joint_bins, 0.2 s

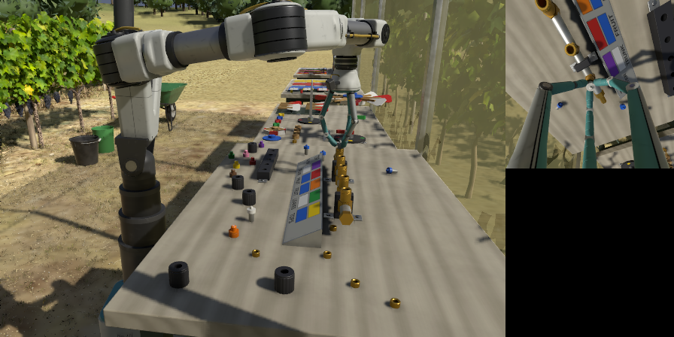R joints 105 29 -98 80 -81 89 119, 597 -72 101, 0 0 -100, -35 94 0, 14, tips 0 -11 199, 13 8 199, -12 7 199. Torso joints 299. Base. Camera 328 -1156 387, 2 95 -31, 100 -2 0

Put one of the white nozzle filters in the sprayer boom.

127 128 127 129 127 127 128 0 128 127 129 128 128 128 129 129 127 128 128 128 128
